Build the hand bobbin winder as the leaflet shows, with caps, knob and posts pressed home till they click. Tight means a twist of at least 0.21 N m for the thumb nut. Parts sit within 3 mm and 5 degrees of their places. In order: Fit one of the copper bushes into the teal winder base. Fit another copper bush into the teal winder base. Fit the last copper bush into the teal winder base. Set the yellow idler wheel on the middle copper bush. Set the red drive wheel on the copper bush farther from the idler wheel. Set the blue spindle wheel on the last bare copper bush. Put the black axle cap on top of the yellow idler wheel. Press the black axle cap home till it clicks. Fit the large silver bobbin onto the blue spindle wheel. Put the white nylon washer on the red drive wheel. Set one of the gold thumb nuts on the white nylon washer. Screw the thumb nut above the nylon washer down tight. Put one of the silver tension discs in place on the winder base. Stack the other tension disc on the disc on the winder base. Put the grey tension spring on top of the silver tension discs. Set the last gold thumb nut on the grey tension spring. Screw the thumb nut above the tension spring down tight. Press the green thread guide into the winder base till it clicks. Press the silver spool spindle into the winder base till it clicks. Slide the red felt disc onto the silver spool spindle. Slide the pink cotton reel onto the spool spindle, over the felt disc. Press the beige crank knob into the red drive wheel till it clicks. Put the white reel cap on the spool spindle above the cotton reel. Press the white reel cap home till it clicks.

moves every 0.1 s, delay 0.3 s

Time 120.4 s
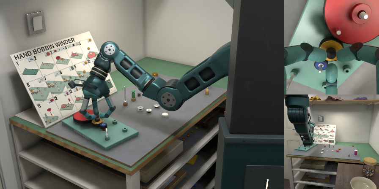C524 R457652540497600500572502569021t500481637i516509636m484509636e524626528

R520506527500517498500
R520506527500517498500
R521506526500517499500
R522505524500517499500
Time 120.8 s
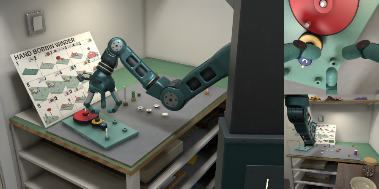C524 R463651548499600501583500556035t500474636i522513636m478513636e526628530

R523505523500517499500
R523505523501517499500
R523505522501517499500
R523504521500517500500
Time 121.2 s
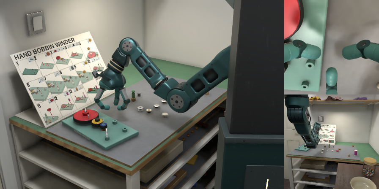C524 R473653560501600500596499529035t500474636i522513636m478513636e534632534

R524504520500517500500
R524504519500517500500
R524504518500517500500
R524504516500516501500
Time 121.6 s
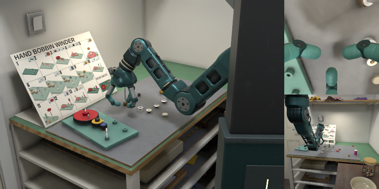C524 R483655570501600500600499504035t500474636i522513636m478513636e541636535

R520510512500513501500
R514514509500509500500
R507511505500505500500
hold
